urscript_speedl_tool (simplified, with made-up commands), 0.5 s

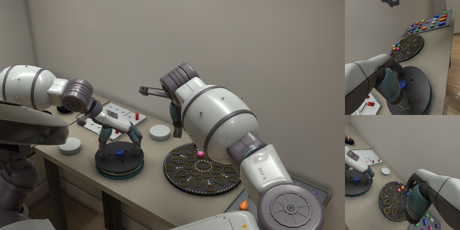R 42 727 1048, 0 100 -1, 26 1 97, 13, tips 24 35 133, 26 82 135, 9 54 93. L -167 900 1169, 1 100 0, -97 0 -23, 90, tips 22 -3 155, 34 -114 155, 9 -113 154. Camera 962, 1 54 84, 100 -2 0

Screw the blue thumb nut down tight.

right: speedl(in_tool([0.000, 0.000, 0.000, 0.00, 0.00, 0.00]), a=5)
right: rq_move(227)
right: set_thumb([0.000, 0.000, 0.000])
right: set_index([0.000, 0.000, 0.000])
right: set_middle([0.000, 0.000, 0.000])
left: speedl(in_tool([0.000, 0.000, 0.002, 0.00, 0.00, 0.00]), a=5)
left: rq_move(126)
left: set_thumb([0.000, -0.027, 0.000])
left: set_index([0.000, 0.033, 0.000])
left: set_middle([0.000, 0.036, 0.000])
